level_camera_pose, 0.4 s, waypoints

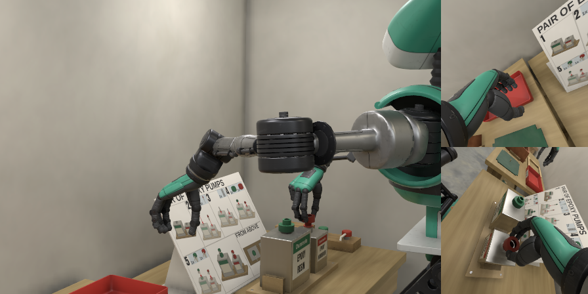R 253 506 1918, 1 100 0, -69 1 -72, 31, tips 15 23 124, 24 68 125, 6 69 125, -10 43 56, -22 41 51. L -89 428 1510, 1 100 0, 90 -1 -44, 48, tips 15 -16 124, 21 -78 125, 4 -79 125, -12 -79 122, -27 -81 109. Base. Camera 674, 0 16 99, 100 -1 0
R563627730501600500431501428031t500500500i500500500m500500500r500500500l500500500 L478607628501600500590499456048t500500500i500500500m500500500r500500500l500500500 B500500500

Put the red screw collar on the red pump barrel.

R563631730501600501420501440016t502521494i498490497m500490496r500499500l501499500 Lr500501500
